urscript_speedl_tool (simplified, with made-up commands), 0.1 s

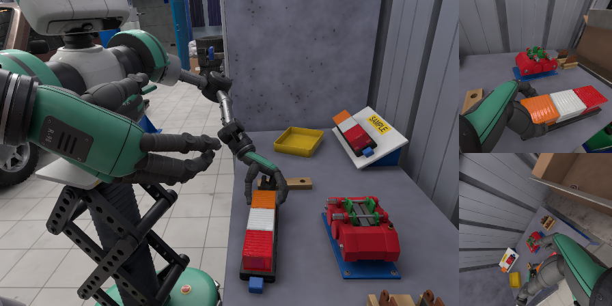R -72 105 316, 47 14 87, 66 60 -45, 96, tips 15 -12 123, 21 106 124, 4 106 125, -13 107 122, -28 104 102. L 57 457 615, -12 74 -66, -98 0 18, 57, tips 16 -9 124, 23 -81 125, 6 -81 125, -10 -42 56, -22 -42 51. Base. Camera 513, -3 45 89, 100 8 0

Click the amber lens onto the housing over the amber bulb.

right: speedl(in_tool([0.000, 0.000, 0.000, 0.00, 0.00, 0.00]), a=5)
right: rq_move(0)
right: set_thumb([0.000, 0.000, 0.000])
right: set_index([0.000, 0.000, 0.000])
right: set_middle([0.000, 0.000, 0.000])
right: set_ring([0.000, 0.000, 0.000])
right: set_little([0.000, 0.000, 0.000])
left: speedl(in_tool([0.053, -0.007, -0.067, 0.00, 0.00, 0.00]), a=5)
left: rq_move(94)
left: set_thumb([-0.001, 0.026, -0.005])
left: set_index([-0.001, -0.023, 0.000])
left: set_middle([0.000, -0.023, 0.000])
left: set_ring([0.000, 0.000, 0.000])
left: set_little([0.000, 0.000, 0.000])
set_base([0.000, 0.000, 0.00])
